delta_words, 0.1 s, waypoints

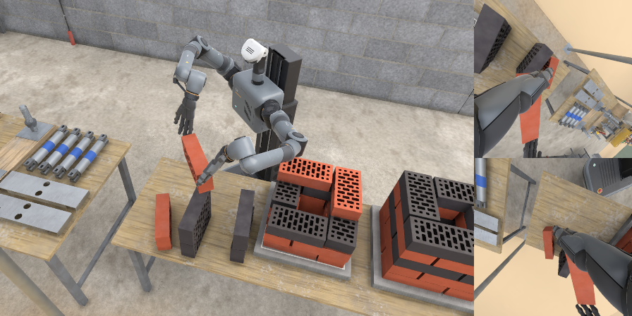R -231 947 1094, -52 29 -81, 16 96 24, 28, tips 58 103 74, 33 143 96, 6 153 102, -22 144 97. L -124 927 869, -92 10 38, -3 -98 19, 28, tips 58 -103 74, 33 -143 96, 6 -153 101, -23 -151 87. Base. Camera 1455, 3 72 69, 100 -5 0

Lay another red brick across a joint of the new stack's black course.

R right 10 up 12 near 8 tipnear 6 cw 3 tipright 3 close 1t500500500i500500500m500500500r503472521 L left 6 up 12 away 15 tipaway 6 ccw 2 tipleft 2 close 1t500500500i500501501m500500500r504535531 B500500500
